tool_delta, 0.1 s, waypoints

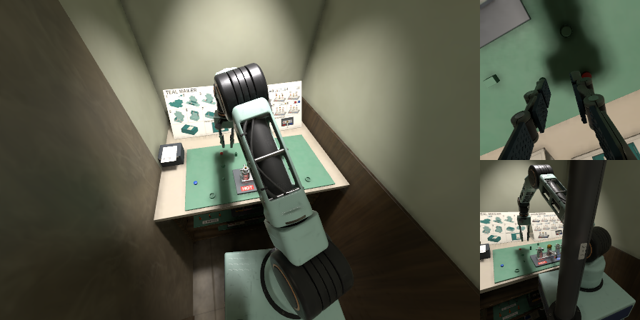R -67 582 624, 1 100 -1, -100 1 2, 31. Base. Camera 712, 0 75 66, 100 0 0

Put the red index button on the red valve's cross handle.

R464543554499499476500
